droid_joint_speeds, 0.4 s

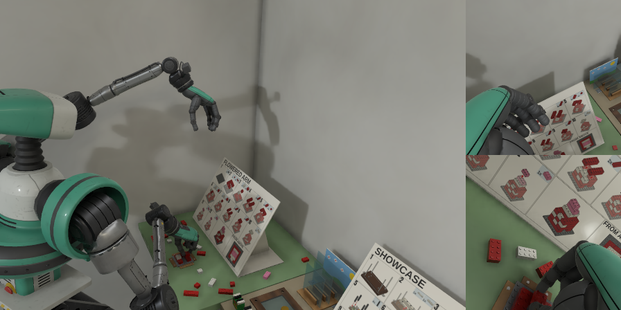R joints 15 26 -34 117 -7 -94 66, 451 -161 29, 2 1 -100, 87 -50 1, 3, tips 15 34 124, 16 60 125, 7 45 62, -10 42 56, -22 41 51. L joints 125 -11 -81 36 111 -79 26, 509 -197 500, -27 -22 -94, -82 57 10, 45, tips 15 -17 124, 21 -77 125, 4 -77 125, -13 -77 122, -28 -80 109. Torso joints 267. Base. Camera -427 -862 878, 79 47 -38, 52 -85 3

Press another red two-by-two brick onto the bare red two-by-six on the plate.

[-0.02, 0.00, -0.01, 0.03, -0.02, -0.01, 0.01, 1.00, 0.000, 0.000, 0.000, 0.000, 0.000, 0.000, 0.000, 0.000, 0.000, 0.000, 0.000, 0.000, 0.000, 0.000, 0.000, 0.00, 0.01, 0.00, 0.02, 0.00, 0.00, 0.01, 0.53, 0.000, 0.000, 0.000, 0.000, 0.000, 0.000, 0.000, 0.000, 0.000, 0.000, 0.000, 0.000, 0.000, 0.000, 0.000, 0.000, 0.000, 0.000, 0.000]
